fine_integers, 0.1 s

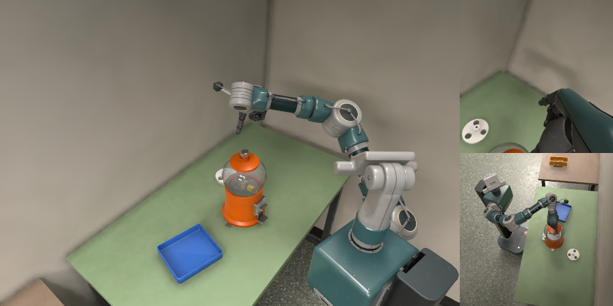R 624 -85 1266, 22 -3 -97, 32 -94 10, 72, tips 15 -12 123, 15 106 124, 6 44 74, -10 40 66, -21 39 60. Base. Camera -162 555 1910, 64 -46 -61, -59 -81 -1
62372,-8506,126588,30120,5084,3303,7190,1510,-1225,12300,1533,10559,12374,598,4372,7431,-973,4015,6619,-2144,3919,5979,0,0,0

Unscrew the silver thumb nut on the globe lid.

60463,-6796,124607,30602,4489,1734,7172,1492,-1200,12307,1559,10563,12422,584,4337,7513,-975,4039,6648,-2126,3962,6069,14,-8,1
